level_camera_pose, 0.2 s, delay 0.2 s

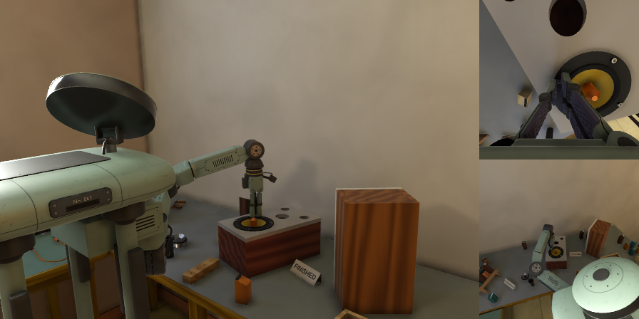R 45 526 1485, 0 100 0, 16 0 -99, 7. Base. Camera 701, -1 21 98, 100 3 0
R511632621500600500516500401007 B500500500

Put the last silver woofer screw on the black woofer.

R512632623500600500432500427000
